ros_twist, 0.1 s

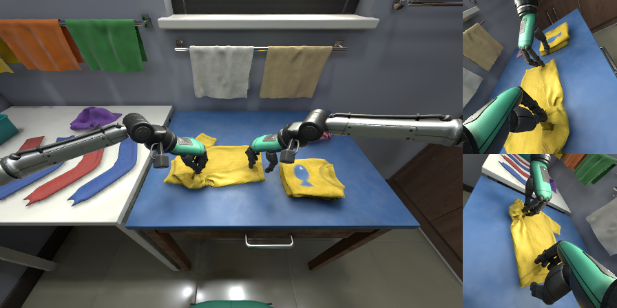R 532 -92 800, -1 0 -100, 56 83 -1, 38, tips 13 20 123, 23 72 129, 3 73 125, -13 73 122, -27 75 109. L 521 110 797, -1 1 -100, -49 87 1, 0, tips 12 -51 122, 21 -46 124, 7 -59 130, -13 -47 121, -28 -49 110. Base. Head 0 33. Camera 183 0 1215, 70 0 -71, 0 -100 0

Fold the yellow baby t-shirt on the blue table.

right_twist: {linear: {x: 0.017, y: 0.003, z: -0.005}, angular: {x: 0.02, y: 0.07, z: 0.47}}
right_gripper: {position: 0.039}
right_thumb: {thumb_x: 0.000, thumb_y: 0.000, thumb_z: 0.000}
right_index: {index_x: -0.004, index_y: 0.016, index_z: 0.002}
right_middle: {middle_x: 0.000, middle_y: 0.000, middle_z: 0.000}
right_ring: {ring_x: 0.000, ring_y: 0.000, ring_z: 0.000}
right_little: {little_x: 0.000, little_y: 0.000, little_z: 0.000}
left_twist: {linear: {x: 0.000, y: 0.000, z: 0.000}, angular: {x: 0.00, y: 0.00, z: 0.00}}
left_gripper: {position: 0.000}
left_thumb: {thumb_x: 0.000, thumb_y: 0.000, thumb_z: 0.000}
left_index: {index_x: 0.000, index_y: 0.000, index_z: 0.000}
left_middle: {middle_x: 0.000, middle_y: 0.000, middle_z: 0.000}
left_ring: {ring_x: 0.000, ring_y: 0.000, ring_z: 0.000}
left_little: {little_x: 0.000, little_y: 0.000, little_z: 0.000}
cmd_vel: {linear: {x: 0.000, y: 0.000}, angular: {z: 0.00}}
head: {pan: 0.00, tilt: 0.00}
